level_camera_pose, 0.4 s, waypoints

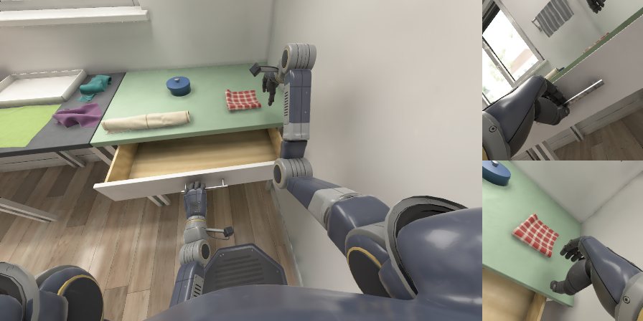R 107 371 581, -2 99 14, -15 -14 98, 60, tips 15 9 124, 21 84 125, 4 84 125, -13 84 122, -27 87 109. L -150 588 277, -11 67 73, 10 74 -67, 3, tips 14 -38 124, 19 -56 125, 4 -56 125, -13 -58 122, -28 -54 109. Base. Head -9 54. Camera 1298, 0 82 58, 100 0 0
R527593395498599514485486598060t500500500i500500500m500500500r500500500l500500500 L462647319489567573510574433003t500500500i500500500m500500500r500500500l500500500 B500500500 E500500

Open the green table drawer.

L463647319489567573510574434000t503472487i501515493m501509495r501504498l501501500 B481500500 E497495
